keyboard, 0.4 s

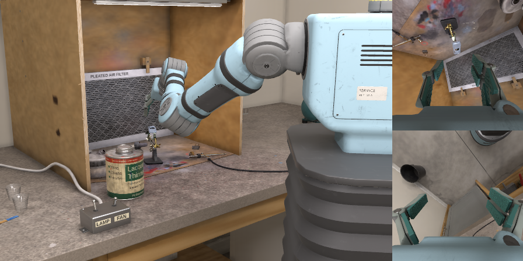R 787 287 1325, 0 100 0, -99 0 11, 120. L -122 288 1472, -27 65 71, -96 -24 -15, 62. Camera 1353, 0 23 97, 100 0 0

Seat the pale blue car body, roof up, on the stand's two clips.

L> d1 r3 s4 z3
